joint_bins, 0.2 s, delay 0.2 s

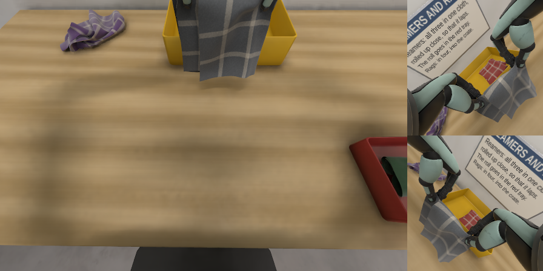R joints 116 61 -45 110 124 -123 112, 539 -92 186, 0 13 -99, 99 12 1, 0, tips 14 29 105, 18 40 105, 4 42 104. L joints 135 57 -68 105 121 -105 109, 540 20 188, -1 -12 -99, -99 12 0, 0, tips 13 -33 105, 18 -44 106, 5 -45 105. Torso joints 78. Base. Head 0 42. Camera 266 -3 290, 44 0 -90, 0 -100 0

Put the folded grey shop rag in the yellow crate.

126 130 129 129 128 129 127 0 128 128 128 128 128 128 128 128 128 129 126 127 127 128 128 128 0 128 128 128 128 128 128 128 128 128 128 128 128 128 128 128
